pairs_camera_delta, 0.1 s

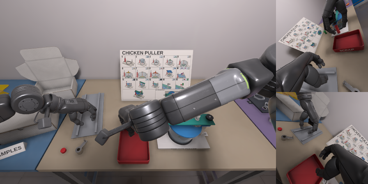R -39 138 450, -1 72 69, -44 -63 64, 37, tips 15 21 124, 24 73 125, 6 73 126, -10 40 66, -22 39 60. L -225 124 513, 5 73 68, -80 44 -42, 31, tips 15 -24 124, 23 -70 125, 6 -70 125, -10 -40 66, -22 -39 60. Base. Camera 546, 0 -75 -66

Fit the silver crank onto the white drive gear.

R: position x=-61 y=+20 z=+7 rotation rx=+0.0 ry=-9.4 rz=-7.8 grip=+1 thumb thumb_x=+0 thumb_y=+0 thumb_z=+0 index index_x=+0 index_y=+0 index_z=+0 middle middle_x=+0 middle_y=+0 middle_z=+0 ring ring_x=+0 ring_y=+0 ring_z=+0 little little_x=+0 little_y=+0 little_z=+0 | L: position x=-60 y=+12 z=+12 rotation rx=-0.1 ry=-7.4 rz=-5.9 grip=-1 thumb thumb_x=+0 thumb_y=+0 thumb_z=+0 index index_x=+0 index_y=+0 index_z=+0 middle middle_x=+0 middle_y=+0 middle_z=+0 ring ring_x=+0 ring_y=+0 ring_z=+0 little little_x=+0 little_y=+0 little_z=+0 | base forward=+0 left=+0 turn_left=+0.0
